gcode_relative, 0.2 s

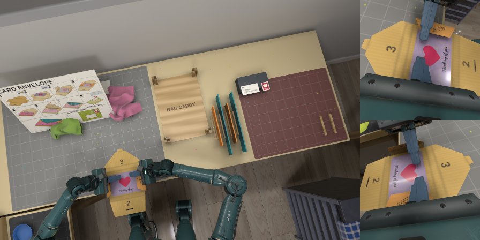R 421 68 820, -4 82 -58, 100 5 0, 0. L 416 137 819, 3 -68 -73, -100 -4 0, 0. Base. Camera 440 -162 2092, 16 -2 -99, -15 -99 0

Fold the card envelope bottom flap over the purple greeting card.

T2 G91 G1 X0.0 Y0.0 Z0.0 A0.0 B0.0 C0.0 S0.6
